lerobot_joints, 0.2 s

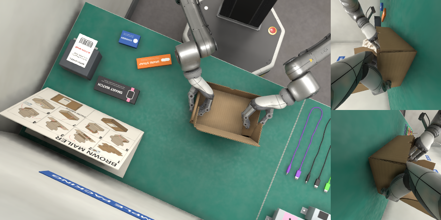R joints 3 14 -33 109 18 -46 -79, 573 -76 32, 82 -5 -57, -3 99 -14, 4, tips 17 40 133, 24 60 133, 7 60 133, -11 59 131. L joints -3 24 -30 116 25 -36 -67, 553 145 56, 79 3 -61, -11 99 -10, 19, tips 16 -35 131, 24 -68 133, 6 -71 133, -11 -77 131. Torso joints 826. Base. Camera 788 -110 1414, -13 -5 -99, -34 94 0
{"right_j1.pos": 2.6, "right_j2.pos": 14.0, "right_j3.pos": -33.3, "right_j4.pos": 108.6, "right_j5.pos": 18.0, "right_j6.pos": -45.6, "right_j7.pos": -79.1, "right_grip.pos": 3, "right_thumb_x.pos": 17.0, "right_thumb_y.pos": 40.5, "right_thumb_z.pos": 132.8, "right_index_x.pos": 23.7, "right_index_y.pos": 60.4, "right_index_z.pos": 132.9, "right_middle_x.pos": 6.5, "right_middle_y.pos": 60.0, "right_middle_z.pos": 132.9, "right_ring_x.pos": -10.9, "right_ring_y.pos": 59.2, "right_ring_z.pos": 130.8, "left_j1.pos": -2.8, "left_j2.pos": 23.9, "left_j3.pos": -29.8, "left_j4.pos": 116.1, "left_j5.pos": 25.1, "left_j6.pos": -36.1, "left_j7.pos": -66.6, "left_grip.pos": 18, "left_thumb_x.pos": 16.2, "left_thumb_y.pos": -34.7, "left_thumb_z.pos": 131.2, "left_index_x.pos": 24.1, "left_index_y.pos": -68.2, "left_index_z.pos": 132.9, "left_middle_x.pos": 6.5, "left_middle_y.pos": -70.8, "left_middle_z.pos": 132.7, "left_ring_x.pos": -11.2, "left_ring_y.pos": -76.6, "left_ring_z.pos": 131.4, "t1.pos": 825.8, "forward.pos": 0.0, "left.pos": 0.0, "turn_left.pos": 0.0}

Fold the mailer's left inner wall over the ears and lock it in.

{"right_j1.pos": 2.4, "right_j2.pos": 14.2, "right_j3.pos": -33.6, "right_j4.pos": 107.3, "right_j5.pos": 18.5, "right_j6.pos": -42.7, "right_j7.pos": -80.6, "right_grip.pos": 0, "right_thumb_x.pos": 21.1, "right_thumb_y.pos": 76.0, "right_thumb_z.pos": 113.7, "right_index_x.pos": 22.0, "right_index_y.pos": 45.3, "right_index_z.pos": 126.4, "right_middle_x.pos": 5.5, "right_middle_y.pos": 54.5, "right_middle_z.pos": 130.3, "right_ring_x.pos": -10.9, "right_ring_y.pos": 58.2, "right_ring_z.pos": 129.8, "left_j1.pos": -2.6, "left_j2.pos": 23.7, "left_j3.pos": -30.2, "left_j4.pos": 113.9, "left_j5.pos": 24.6, "left_j6.pos": -33.9, "left_j7.pos": -68.0, "left_grip.pos": 0, "left_thumb_x.pos": 19.2, "left_thumb_y.pos": -66.7, "left_thumb_z.pos": 118.2, "left_index_x.pos": 23.1, "left_index_y.pos": -54.2, "left_index_z.pos": 128.9, "left_middle_x.pos": 6.5, "left_middle_y.pos": -62.8, "left_middle_z.pos": 131.7, "left_ring_x.pos": -11.2, "left_ring_y.pos": -73.6, "left_ring_z.pos": 131.4, "t1.pos": 824.8, "forward.pos": 0.0, "left.pos": 0.1, "turn_left.pos": 0.0}
